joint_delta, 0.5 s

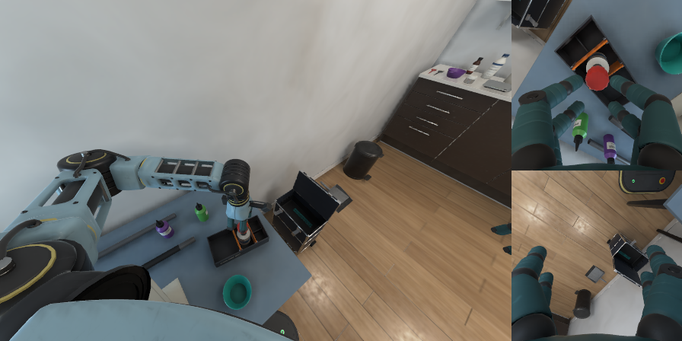R joints 18 107 -5 110 -70 97 108, 370 -434 1195, 0 0 -100, 0 100 0, 112, tips 19 -66 131, 19 66 131, -19 66 131, -19 -66 131. L joints 67 52 -86 127 -110 87 -100, 356 146 971, 1 0 -100, -100 -8 -1, 30, tips 18 23 131, 19 -24 131, -19 -24 131, -19 23 131. Torso joints 801. Base. Head 18 48. Camera 128 23 1500, 63 21 -74, 31 -95 0

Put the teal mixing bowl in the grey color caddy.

L631498637530718642520501t501501500i500500500m500500500r500500500 B500500500
